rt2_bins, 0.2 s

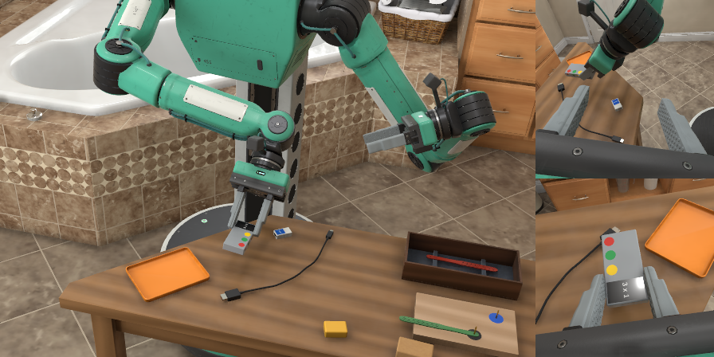R 592 245 877, 78 2 -63, 10 -99 10, 41. L 380 426 1005, 41 -85 -33, -90 -31 -31, 75. Camera 1556 672 1695, -77 -31 -55, -39 92 4

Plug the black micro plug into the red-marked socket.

0 135 122 138 112 121 171 182 138 120 110 155 123 86 104
